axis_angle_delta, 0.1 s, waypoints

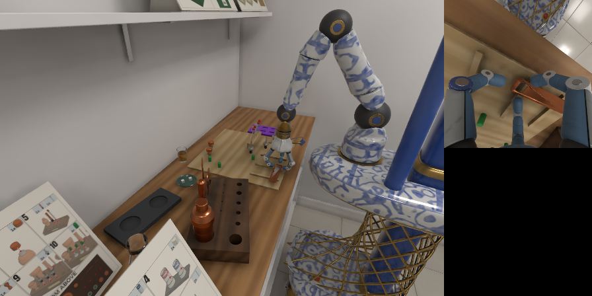R 344 102 21, 1 0 -100, -19 98 0, 45, tips 0 -30 133, 26 15 133, -26 15 133. Base. Camera 44 969 616, 50 -71 -49, -82 -57 -1

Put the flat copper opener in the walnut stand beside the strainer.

position: 0.0 0.0 -0.3; rotation: -0.07 -0.47 0.88 0.8; gripper: 4.4; thumb: 0.0 0.0 -0.1; index: 0.0 0.0 0.0; middle: 0.0 0.0 0.0
base: 0.0 0.0 0.0
